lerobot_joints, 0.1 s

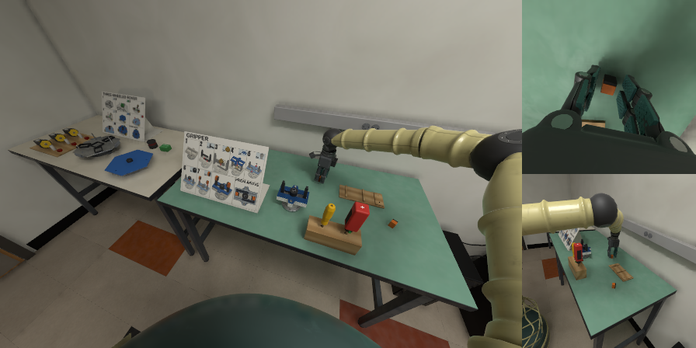R joints 104 24 56 78 109 66 -26, 881 -109 33, 0 0 -100, 95 -30 0, 41. Torso joints 602. Base. Camera 132 22 659, 72 20 -66, 26 -97 0
{"j1.pos": 103.8, "j2.pos": 24.0, "j3.pos": 56.4, "j4.pos": 78.2, "j5.pos": 109.4, "j6.pos": 66.2, "j7.pos": -26.2, "grip.pos": 36, "t1.pos": 602.5, "forward.pos": 0.0, "left.pos": 0.0, "turn_left.pos": 0.0}

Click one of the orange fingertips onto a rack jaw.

{"j1.pos": 103.3, "j2.pos": 24.0, "j3.pos": 56.2, "j4.pos": 78.1, "j5.pos": 109.0, "j6.pos": 65.6, "j7.pos": -26.1, "grip.pos": 36, "t1.pos": 602.6, "forward.pos": 0.2, "left.pos": 0.0, "turn_left.pos": 0.0}
